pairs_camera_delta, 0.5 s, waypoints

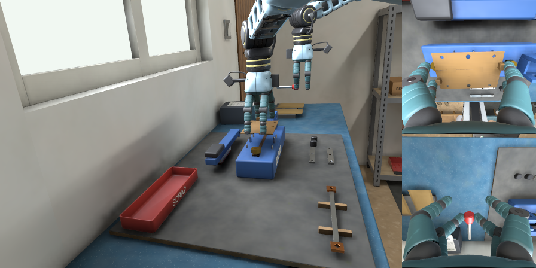R 355 -175 1006, 10 95 30, -35 31 -88, 57, tips 19 -37 131, 19 37 131, -19 16 131, -19 -16 131. L 157 -31 755, 10 95 30, 37 -31 87, 112, tips 20 68 131, 19 -73 127, -19 -69 129, -19 73 127. Base. Camera 336, -10 -95 -30

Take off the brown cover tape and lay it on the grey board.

R: position x=+0 y=+0 z=+0 grip=+1 thumb thumb_x=+0 thumb_y=+0 thumb_z=+0 index index_x=+0 index_y=+0 index_z=+0 middle middle_x=+0 middle_y=-17 middle_z=-7 ring ring_x=+0 ring_y=+17 ring_z=-7 | L: position x=-31 y=+34 z=-82 rotation rx=-0.1 ry=-0.1 rz=-0.1 grip=-2 thumb thumb_x=+0 thumb_y=-8 thumb_z=+3 index index_x=+0 index_y=+0 index_z=+0 middle middle_x=+0 middle_y=+11 middle_z=+4 ring ring_x=+0 ring_y=+0 ring_z=+0
